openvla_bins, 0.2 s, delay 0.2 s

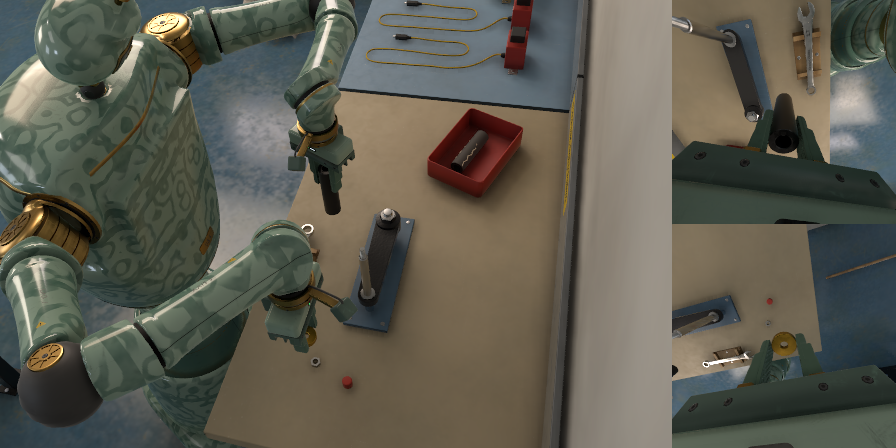R -47 166 992, 11 61 79, -27 78 -56, 33. L -16 -81 1219, 11 60 79, -78 -44 44, 31. Base. Camera 1955, -11 -61 -78

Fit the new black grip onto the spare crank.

128 128 128 128 128 128 53 137 135 93 128 128 128 1 128 128 128
